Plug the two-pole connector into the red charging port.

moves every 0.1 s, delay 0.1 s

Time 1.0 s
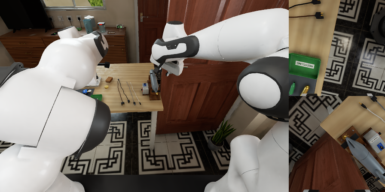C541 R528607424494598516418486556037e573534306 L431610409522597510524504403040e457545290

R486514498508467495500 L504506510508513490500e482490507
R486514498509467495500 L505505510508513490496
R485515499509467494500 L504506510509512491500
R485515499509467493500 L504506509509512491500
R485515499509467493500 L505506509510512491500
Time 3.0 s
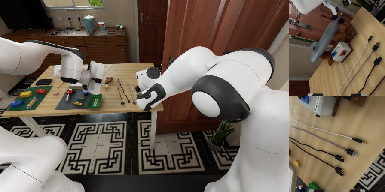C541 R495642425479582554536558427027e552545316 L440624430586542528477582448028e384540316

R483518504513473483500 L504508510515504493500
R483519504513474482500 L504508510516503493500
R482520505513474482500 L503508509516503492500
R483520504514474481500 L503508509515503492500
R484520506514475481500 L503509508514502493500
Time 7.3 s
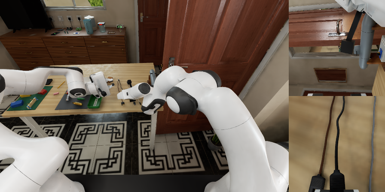C541 R468667441455571555587522544014e545576345 L445635441595490529508599510028e356575336

R496483501490494509500e559507532 L501503502501500495500e494516504
R498482504490495510500e552512525 L503503503501500495500
R496483503488494511500e549519523 L502503502502500494500
R498481505486493514500e551529522 L506503504503500492500
R497478505484492516500e548536519 L507504505502500491500
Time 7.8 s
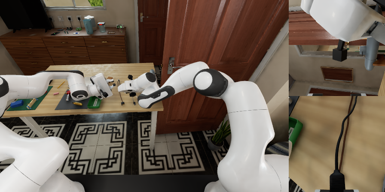C541 R466658442438571534577545546014e573580360 L446637442594479529517598513028e354582338

R497474506482492517500 L510502505502500493500
R496472506481491517500 L511499505502500496500
R497473507481491518500 L512498504500500498500
R497474506481491518500 L509497503
R497475506481491517500 L507497502
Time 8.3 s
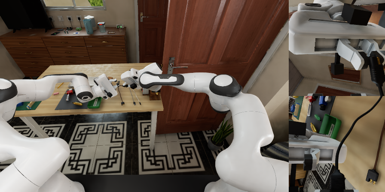C541 R463645444416554501551579535014e591600367 L452637445591470528527595515028e354590342

R498477506482492516500 L507498502
R498481504485493513500e489515500 L505499502
R499486502489495510500e489505500 L503499501
R499492501494497505500
L501500500
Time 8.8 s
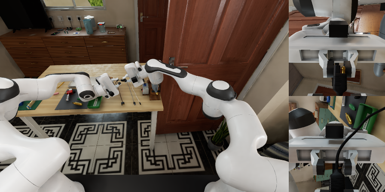C541 R462634447407530478527595516014e587611368 L454636446591470528526595515028e356591344

hold
R500500500
hold
hold
R500500500
hold
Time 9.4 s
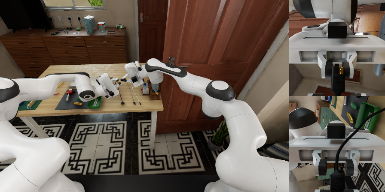C541 R462634447407530477527595515014e586611368 L455636446591470528526595515028e356591344

hold
L505498501501500500500
L511497503501500501500
R500500500500500501500 L514496503501500502500
L512496503501500502500
L506498502
hold
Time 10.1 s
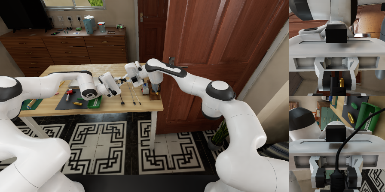C541 R462634447407529477526595516014e587611368 L460635447592472528524596517028e358590346

L500500500
L500500500500500500472
hold
L500500500
hold
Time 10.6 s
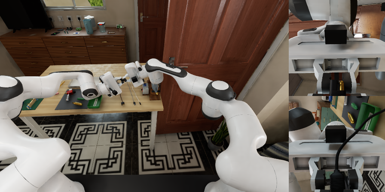C541 R462634447407529477526595515014e587611368 L460635447592472528524596517018e359590346

hold
hold
hold
hold
R500500500500500500516
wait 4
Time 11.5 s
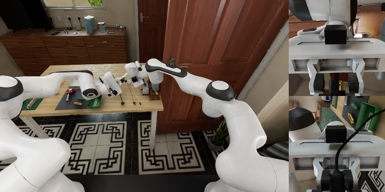C541 R462634447407529477526595515030e587611368 L460634447592472527524596517016e359590346

hold
R505498502
R515494504
R528488503500500499500
R539483498501500497500
R544481491501500496500 L501501501498499501500
R545481483501500495500 L503504503495499502500
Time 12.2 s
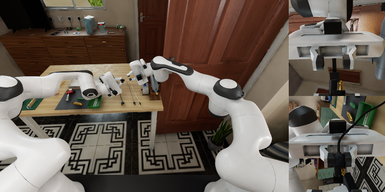C541 R473629447408531478528595516030e597607367 L460635447592472528524596517016e359590346

R543482478501499494500 L506508505489499503500
R543481477501499494500 L509512508484498504500
R543481477501499494500 L511515510480497506500
R543481477502499494500 L513516510477497507500
R539482479501499494500 L513516511476496507500
